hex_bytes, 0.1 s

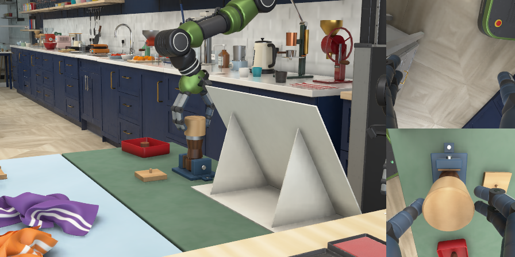R 4 258 1469, 0 100 -1, -83 -1 -55, 64, tips 0 -42 145, 12 39 146, -12 40 147. L 494 355 1227, 0 100 0, 62 0 79, 126, tips 0 75 145, 12 -74 147, -12 -74 147. Base. Camera 1204, 0 18 98, 100 0 0

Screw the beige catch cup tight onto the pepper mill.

8097FD8008047E15627C9800800800800800800800800800800800800800800800000800800800800800800800800800800800800
